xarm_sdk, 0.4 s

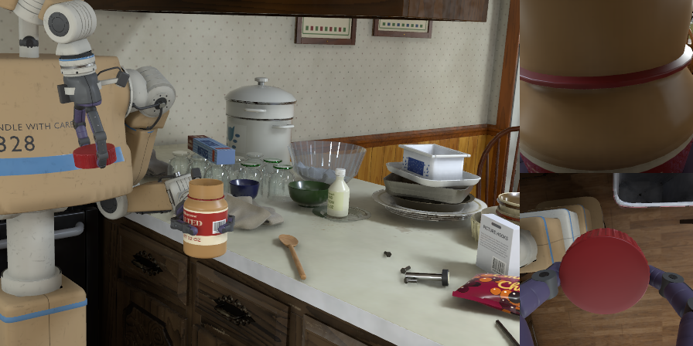R 301 2 290, -1 18 -98, 99 -14 -4, 64, tips 0 -42 145, 0 39 146. L 383 203 140, 92 -38 -7, -38 -92 -2, 39, tips 0 33 142, 0 -23 142. Camera 1432 -561 527, -75 63 -21, 64 77 4
right.set_servo_cartesian([301.2, 1.8, 289.6, -177.9, -10.2, 81.3])
right.set_gripper_position(435)
right.move_thumb(0.0, -42.3, 145.5)
right.move_index(0.0, 38.8, 146.2)
left.set_servo_cartesian([383.0, 202.6, 140.5, -166.0, -85.9, -36.6])
left.set_gripper_position(266)
left.move_thumb(0.0, 32.7, 142.2)
left.move_index(0.0, -23.4, 142.3)

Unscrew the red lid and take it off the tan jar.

right.set_servo_cartesian([307.6, 13.0, 283.5, -165.5, -25.2, 60.0])
right.set_gripper_position(334)
right.move_thumb(0.0, 0.0, 131.1)
right.move_index(0.0, -22.0, 114.2)
left.set_servo_cartesian([398.2, 305.9, 127.7, -169.0, -85.7, -16.9])
left.set_gripper_position(168)
left.move_thumb(0.0, -1.9, 129.0)
left.move_index(0.0, 17.8, 126.1)
